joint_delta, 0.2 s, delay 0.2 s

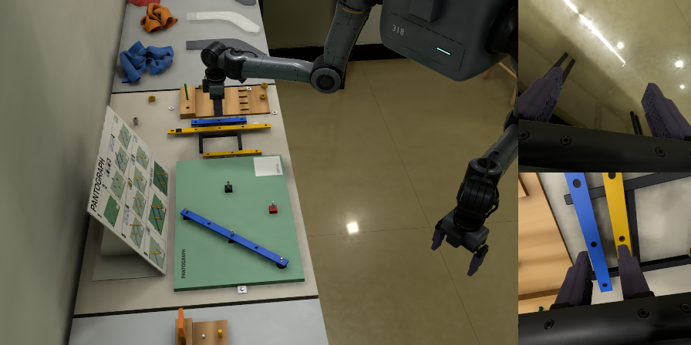R joints 3 6 53 89 17 -96 -34, 269 -607 80, 0 1 -100, 60 80 1, 32. L joints -31 -3 9 130 14 -99 -23, 242 308 128, 0 0 -100, 0 100 0, 94. Torso joints 536. Base. Camera 1179 676 1220, -48 -56 -67, -76 65 0

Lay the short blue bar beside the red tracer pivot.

R510504528455485542477500 L500501499500500500501500 B500500500
